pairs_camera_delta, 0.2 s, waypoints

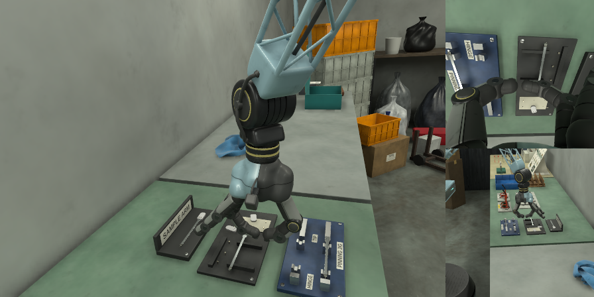R 78 178 594, 4 93 37, -94 -10 34, 5, tips 0 -16 158, 30 123 159, 0 13 160, -30 117 163. Camera 440, -8 -93 -36

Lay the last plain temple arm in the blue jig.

position x=-46 y=+9 z=+16 rotation rx=+0.4 ry=-0.5 rz=+1.1 grip=+1 thumb thumb_x=+0 thumb_y=+0 thumb_z=+0 index index_x=+0 index_y=+3 index_z=-3 middle middle_x=+0 middle_y=+1 middle_z=+0 ring ring_x=+0 ring_y=+4 ring_z=-4
